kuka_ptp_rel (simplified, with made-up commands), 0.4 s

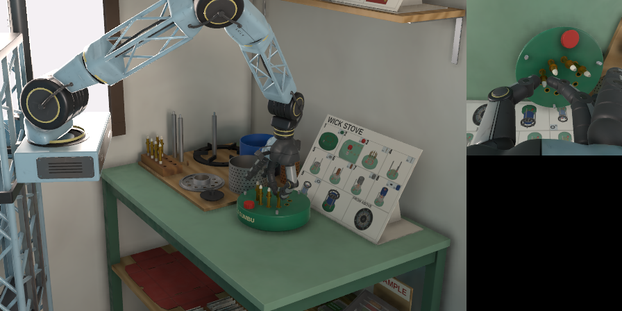R joints 17 54 40 107 -48 39 -70, 674 158 909, -3 5 -100, -51 86 6, 11, tips 0 -19 175, 30 118 163, 0 15 177, -30 113 167. Torso joints 610. Base. Camera 386 -1726 1717, 7 94 -34, 100 -8 1

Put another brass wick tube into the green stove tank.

PTP_REL {A1 2.22, A2 -3.78, A3 4.03, A4 1.01, A5 2.68, A6 3.61, A7 -1.49}
GRIP(16.4)
SET_index({index_x 0.0, index_y -0.1, index_z -0.5})
SET_middle({middle_x 0.0, middle_y 1.6, middle_z 0.0})
SET_ring({ring_x 0.0, ring_y 5.6, ring_z -4.4})
